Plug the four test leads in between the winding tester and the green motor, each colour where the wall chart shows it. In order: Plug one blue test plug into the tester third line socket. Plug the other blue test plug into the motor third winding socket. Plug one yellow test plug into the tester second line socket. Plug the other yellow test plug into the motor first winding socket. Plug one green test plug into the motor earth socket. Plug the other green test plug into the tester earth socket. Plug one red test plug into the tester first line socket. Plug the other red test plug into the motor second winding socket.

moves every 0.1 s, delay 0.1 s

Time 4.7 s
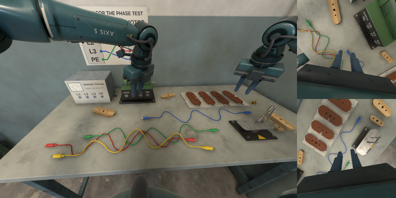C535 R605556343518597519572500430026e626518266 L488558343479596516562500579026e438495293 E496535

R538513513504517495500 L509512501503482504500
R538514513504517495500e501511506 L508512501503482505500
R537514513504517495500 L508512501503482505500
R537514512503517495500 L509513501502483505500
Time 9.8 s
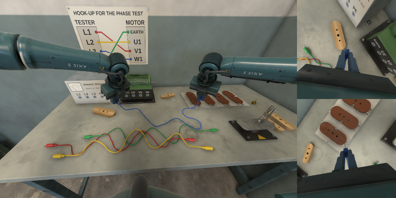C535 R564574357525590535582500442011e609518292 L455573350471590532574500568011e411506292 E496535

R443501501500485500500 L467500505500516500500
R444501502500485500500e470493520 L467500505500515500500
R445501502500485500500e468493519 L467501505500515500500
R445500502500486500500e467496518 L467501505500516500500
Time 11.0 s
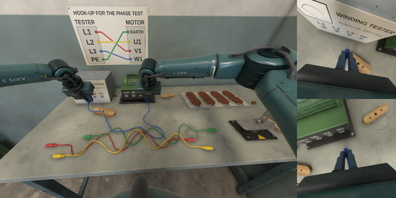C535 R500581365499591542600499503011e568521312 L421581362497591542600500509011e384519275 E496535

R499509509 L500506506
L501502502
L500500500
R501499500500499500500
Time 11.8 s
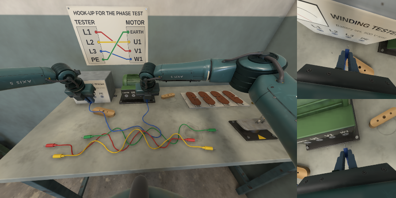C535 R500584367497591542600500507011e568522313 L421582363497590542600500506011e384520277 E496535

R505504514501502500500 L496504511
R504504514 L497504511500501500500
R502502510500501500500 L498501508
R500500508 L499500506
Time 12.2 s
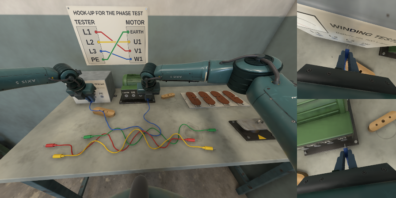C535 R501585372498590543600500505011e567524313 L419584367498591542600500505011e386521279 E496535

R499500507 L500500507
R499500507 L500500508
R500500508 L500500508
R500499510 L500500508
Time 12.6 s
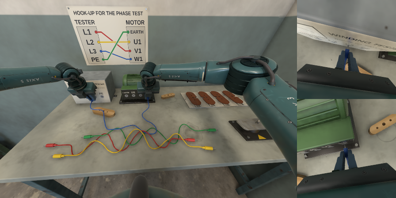C535 R501585376498590543600500505011e565525314 L419584370498591542600500505011e388522282 E496535

R500501511 L500500511
R500501512 L500500512
R500501513 L500500513
R500501513
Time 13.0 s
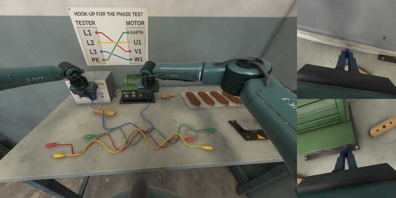C535 R501585378498591542600500505011e564526315 L419584373498591541600500505011e389522284 E496535

L500500508
hold
hold
R500501506 L500500506
R500501503 L500500503
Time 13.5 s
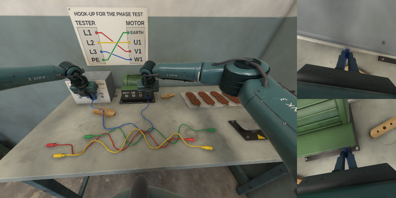C535 R501585379498591541600500505011e563526315 L419584374498591540600500505011e390522285 E496535

R500500500 L500500501
R500500498 L500500499
L500500499
L500500499
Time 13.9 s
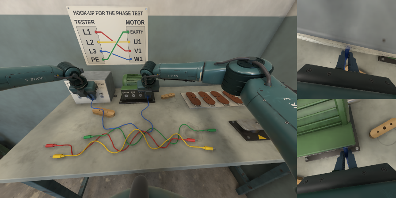C535 R501585378498590543600500505011e564526314 L419584372498591542600500505011e388522282 E496535

hold
R500500498
R500500498500501500515 L500500499500500500515
hold
R500500499500500500500
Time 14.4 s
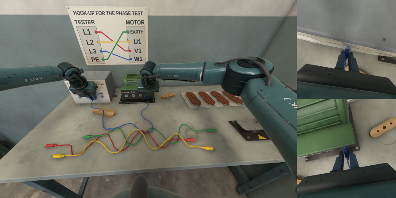C535 R501585378498590543600500504021e564526314 L419584372498590543600500505017e388522282 E496535

hold
hold
hold
R500493491 L500493492
R501485481 L501486483
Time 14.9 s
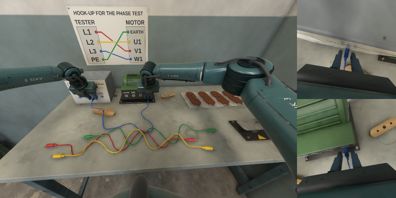C535 R501585377498590543600500504026e564526314 L419584372498590543600500505026e388522282 E496535

R505477470500503500500 L501480473500499500500
R511477464500507500500 L501478467500496500500e487487477
R517484466500512500500 L500484466500490500500
R522494471499516500500 L499492468499486500500
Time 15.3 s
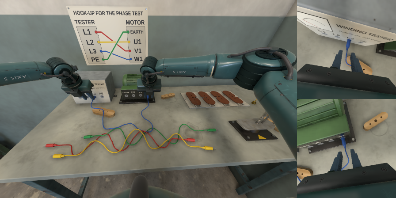C535 R504576364501590544600500498026e573517311 L419575360496590543600500509026e382517272 E496535

R524500475499518500500 L498498472499484500500
R525501477499519500500e512490493 L499500474500483500500
R525501477499519500500 L499501475500483500500
R524501477499518500500 L499501475499483500500
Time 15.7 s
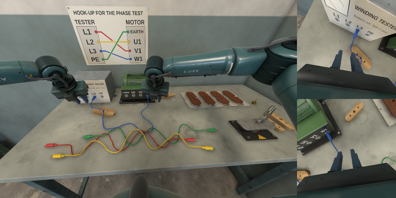C535 R514575353512590542596501471026e578513308 L419574348486590541594500533026e380516267 E496535

R524502477499518500500 L498501475499483500500
R524501476499518500500 L498501475500484500500
R524501476500518499500 L499501475500484500500e499495494
R524501476500518499500 L499501475499483500500
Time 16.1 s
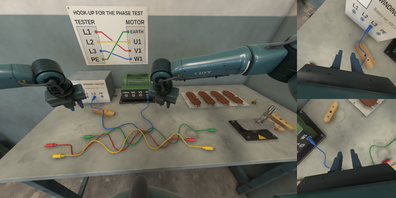C535 R523575344521590537586501450026e582512306 L418574338478590537585500553026e378515265 E496535

R524501476499519500500 L499501474499483500500
R524501477499519500500 L499501474500483500500
R523501476499518500500 L499501474500484500500
R523501476500518500500 L499501475499484500500
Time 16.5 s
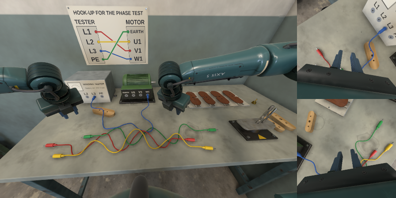C535 R533576334531590530569500428026e588511303 L418575327469590530569499572026e378514263 E496535

R523501476500518500500e514496491 L500501475499483500500
R523501476499518500500 L500501474500483500500
R523501476499518500500 L499501474500484500500
R523501476500518500500 L499501474500484500500e500497496
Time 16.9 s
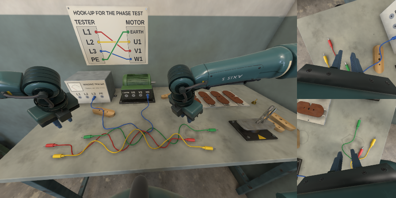C535 R545576322538590519545500410026e596510298 L417576315463590520547499589026e377514261 E496535

R523501476500518500500 L500501474499483500500
R522501475499518500500 L500502474499483500500
R522503476499518500500 L500504476500483500500
R520506478500518500500 L500507477500484500500
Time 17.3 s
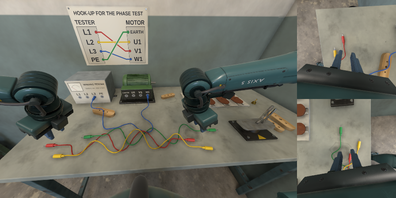C535 R553577312541591510522500403026e602511294 L417576305459591511526500597026e377513260 E496535

R517512481500518500500 L500514481499485500500
R513518485500516500500e508507495 L500520486499486500500
R507521491499512500500 L500521492500489500500
R503519497500508500500 L500517497500493500500
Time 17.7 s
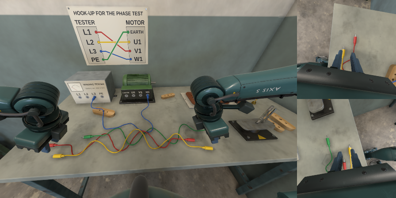C535 R560582304542591499497501400026e608514290 L417582296458591501503500600026e376515260 E496535

R501512499 L500510499
R500504500500501500500 Le502497501
hold
hold
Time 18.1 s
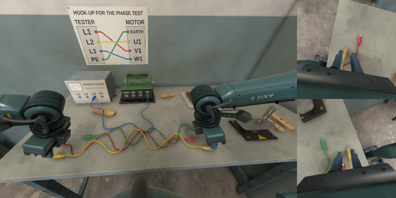C535 R561587303542591496489500401026e608516291 L417586296458591499497500600026e377515262 E496535

R498507499 L501508500500501500500
R496514498500501500500 L501515499500502500500e498510505
R497515498 L500516499500502500500e498513505
R498512499500501500500 L500513500e498512504
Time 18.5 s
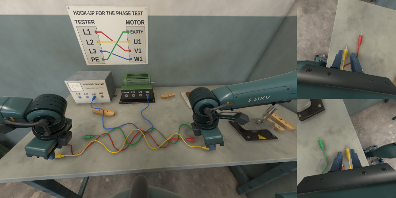C535 R560591302542591495488500401026e607518293 L417590295458591499499500600026e377519264 E496535

R499511499 L500511500
R500509500 L500510500
R500505500 L500506500
hold
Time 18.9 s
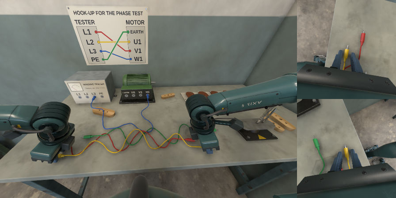C535 R560595302542590495488500401026e606520295 L417595295458591500499500600026e376521265 E496535

hold
R500500500500500500474 L500500500500501500474
hold
hold
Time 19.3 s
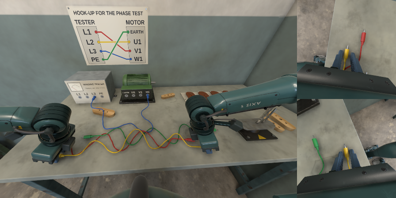C535 R560595302542591495488500401017e606520295 L417595295458591500500500600020e376521265 E496535

hold
hold
hold
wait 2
R500488500500497500500 L500490500500502500500
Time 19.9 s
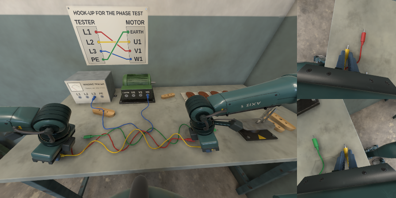C535 R560595302542591495488500401011e606520295 L417595295458591500500500600011e376521265 E496535

R500474501500493500500 L500478501500505500500
R497461503500489500500 L500466502500509500500
R494455506500486500500e500477489 L500459504500512500500
R488457510500483500500 L499459509500514500500
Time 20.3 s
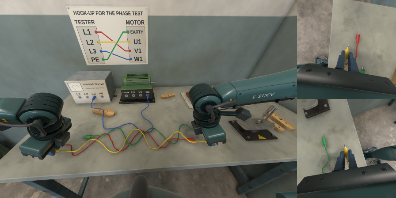C535 R559583303542591500500500400011e607516292 L417584296458591505510500599011e375519261 E496535

R481464514500482499500 L498464513500516500500
R475476518500481499500 L497472518500517500500
R470485522500481500500 L496480522500517500500e501495495
R466493525500481500500 L496488525500517501500
